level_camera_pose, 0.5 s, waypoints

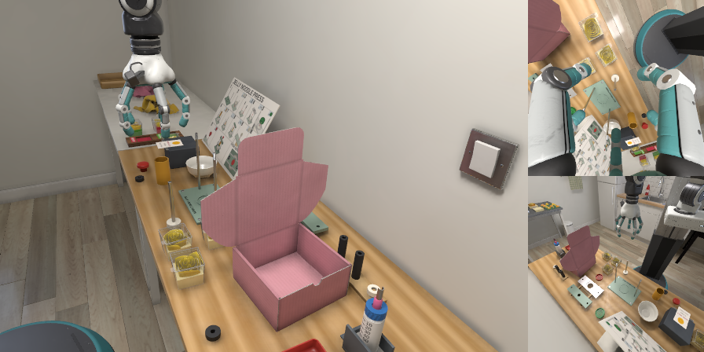R -238 280 789, 0 100 -1, -56 0 83, 112, tips 0 -68 148, 59 -19 148, 36 50 148, -36 50 148, -59 -19 148. Base. Camera 606, 1 46 89, 100 -3 0
R441570447500600499444500583112t500500500i500500500m500500500r500500500l500500500 B500500500

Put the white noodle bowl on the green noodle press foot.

R446579498500600500456500590123t500499499i508498499m504506499r496506499l492498499
